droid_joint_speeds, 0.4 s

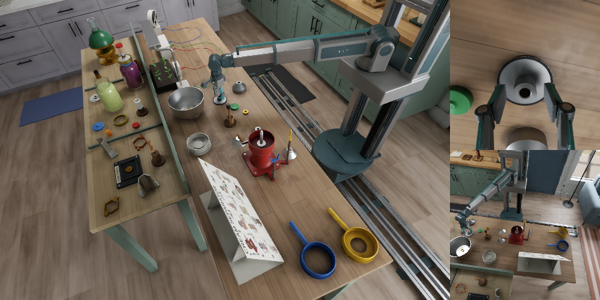R joints 22 87 184 192 0 -86 -37, 823 -319 41, 0 0 -100, 25 -97 0, 52. Torso joints 629. Camera 1167 917 1071, -16 -62 -77, -93 36 -9

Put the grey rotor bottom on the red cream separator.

[0.00, -0.02, 0.001, 0.001, 0.01, 0.01, 0.00, 0.46, 0.000]
